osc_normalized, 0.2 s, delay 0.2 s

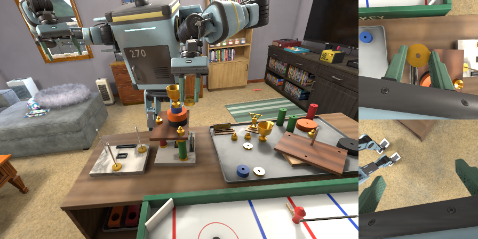R 362 -266 1200, 13 22 -97, 88 -47 1, 110. L 538 318 1076, 48 -1 -88, -3 -100 -1, 35. Base. Camera 1020 423 1301, -82 -25 -52, -23 97 -10

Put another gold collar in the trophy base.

[0.000, 0.000, 0.000, 0.000, 0.000, 0.000, -1.00, 0.084, -0.271, 0.004, 0.006, -0.009, -0.045, 0.41, 0.000, 0.000, 0.000]
